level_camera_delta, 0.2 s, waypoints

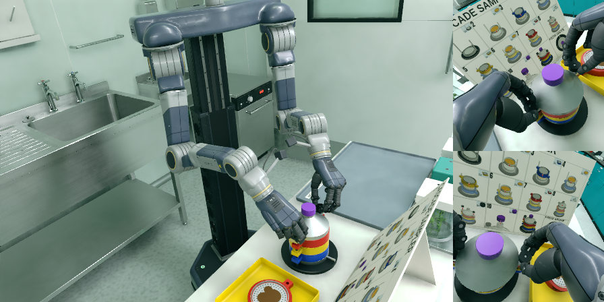R 111 627 699, 26 95 15, 51 0 -86, 17, tips 12 32 124, 25 63 126, 6 64 125, -10 41 57, -22 41 51. L 199 628 802, -26 95 -15, -51 0 86, 15, tips 17 -32 124, 24 -61 125, 6 -63 124, -10 -41 56, -22 -42 51. Base. Camera 1536, -5 46 88, 99 11 0

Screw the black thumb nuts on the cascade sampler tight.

R502501500500519500486t510519494i497488496m500492497r499500500l500500500 L502499500499517501485t498468485i497514495m500514495r500499499l500500500 B500500500
